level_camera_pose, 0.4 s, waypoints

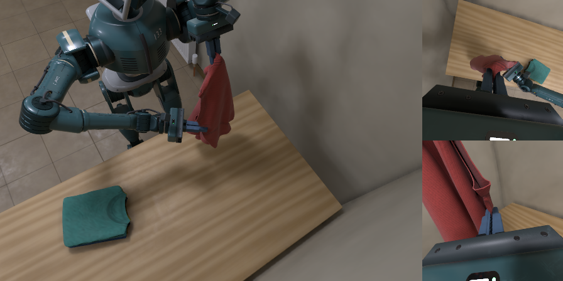R 48 871 469, 100 8 -2, -2 1 -100, 3. L 63 624 554, 22 91 -36, -84 -1 -54, 4. Base. Camera 2010, 7 90 43, 100 -8 0
R512718367600508498498501400003 L516656389522591464416499446004 B500500500

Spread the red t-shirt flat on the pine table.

R506714364598519503503499400000 L519656389516591462409499459006
